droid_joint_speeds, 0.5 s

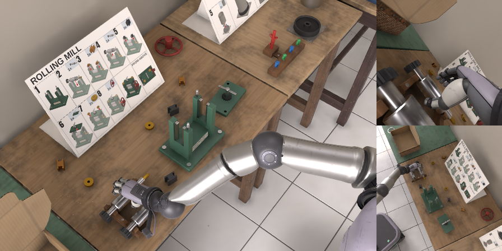R joints 99 -5 31 58 51 44 -64, 706 -11 54, 40 -13 -91, 89 -17 42, 50, tips 13 8 104, 18 71 106, 3 71 105, -10 71 102. Torso joints 733. Base. Camera 325 496 1241, 20 -55 -81, -94 -35 0

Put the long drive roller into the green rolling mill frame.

[-0.11, -0.03, -0.02, -0.17, 0.01, -0.05, -0.04, 0.38, 0.000, 0.000, 0.000, 0.000, 0.000, 0.000, 0.000, 0.000, 0.000, 0.000, 0.000, 0.000, 0.000, 0.000, 0.000, 0.000]
